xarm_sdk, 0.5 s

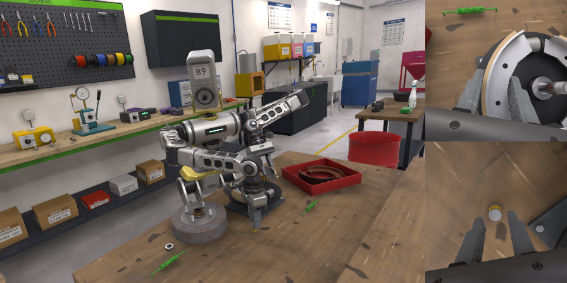R 575 -104 39, 0 0 -100, -98 19 0, 31. L 418 77 121, 57 -2 -82, -4 -100 0, 32. Base. Camera 1226 -518 567, -88 39 -28, 43 90 -10
right.set_servo_cartesian([574.9, -103.7, 39.2, 179.9, -0.2, -100.8])
right.set_gripper_position(236)
left.set_servo_cartesian([418.5, 77.3, 120.6, 179.9, -34.5, -2.0])
left.set_gripper_position(251)
base.move(0.0, 0.0, 0.0)

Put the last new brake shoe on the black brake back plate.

right.set_servo_cartesian([574.8, -103.8, 39.1, 179.9, -0.2, -100.8])
left.set_servo_cartesian([423.3, 75.3, 100.9, 180.1, -34.0, 0.8])
left.set_gripper_position(175)
base.move(0.1, 0.0, 0.0)
